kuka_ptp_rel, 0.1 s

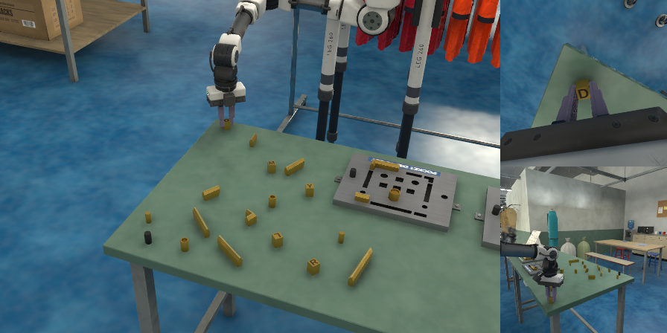R joints 95 96 -102 98 95 -78 -34, 596 -381 25, -1 0 -100, -60 80 0, 20. Torso joints 660. Base. Camera 2035 154 927, -78 -25 -57, -31 95 1

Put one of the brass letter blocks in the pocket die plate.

PTP_REL {A1 0.07, A2 0.20, A3 0.27, A4 0.08, A5 0.21, A6 -0.23, A7 -0.01}
GRIP(0.3)
